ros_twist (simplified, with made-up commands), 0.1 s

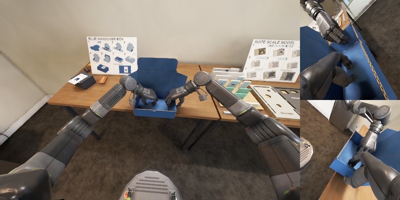R 511 -111 846, 0 2 -100, 0 100 2, 31, tips 16 24 123, 24 71 125, 6 70 125, -10 41 62, -21 39 56. L 540 39 818, 15 1 -99, -15 99 -2, 24, tips 15 -28 124, 23 -67 125, 6 -67 125, -10 -41 62, -21 -40 56. Base. Head 4 43. Camera 117 5 1326, 67 5 -74, 6 -100 -1

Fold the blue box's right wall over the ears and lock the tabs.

right_twist: {linear: {x: 0.006, y: -0.001, z: -0.004}, angular: {x: 0.00, y: 0.00, z: 0.00}}
right_gripper: {position: 0.024}
right_thumb: {thumb_x: 0.001, thumb_y: 0.023, thumb_z: -0.001}
right_index: {index_x: 0.000, index_y: 0.000, index_z: 0.000}
right_middle: {middle_x: 0.001, middle_y: -0.023, middle_z: 0.000}
right_ring: {ring_x: 0.000, ring_y: 0.000, ring_z: 0.000}
right_little: {little_x: 0.000, little_y: 0.000, little_z: 0.000}
left_twist: {linear: {x: 0.006, y: -0.001, z: -0.004}, angular: {x: 0.00, y: 0.00, z: 0.00}}
left_gripper: {position: 0.023}
left_thumb: {thumb_x: 0.000, thumb_y: 0.000, thumb_z: 0.000}
left_index: {index_x: 0.000, index_y: 0.000, index_z: 0.000}
left_middle: {middle_x: 0.000, middle_y: 0.000, middle_z: 0.000}
left_ring: {ring_x: 0.000, ring_y: 0.000, ring_z: 0.000}
left_little: {little_x: 0.000, little_y: 0.000, little_z: 0.000}
cmd_vel: {linear: {x: 0.000, y: 0.000}, angular: {z: 0.00}}
head: {pan: 0.00, tilt: 0.00}
